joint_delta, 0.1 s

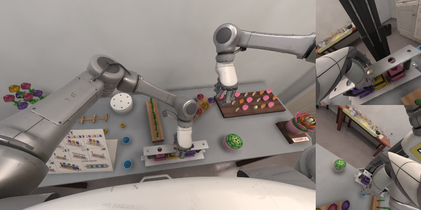R joints 68 71 -76 98 -67 105 41, 452 -322 341, 0 0 -100, -100 -1 0, 58, tips 13 14 134, 26 88 136, 7 88 135, -11 44 71. L joints 81 2 -110 77 -54 64 75, 303 -120 137, -1 12 -99, 100 2 0, 36, tips 14 -24 134, 27 -76 136, 7 -76 135, -11 -47 60. Torso joints 917. Base. Head -6 55. Camera 128 -11 785, 56 -6 -82, -11 -99 0

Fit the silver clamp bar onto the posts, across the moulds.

R500500500500500500500501t499499500i500500500r500500500 L495494494492497494506485t501469490i498516496m500514495r500501500 B500500500
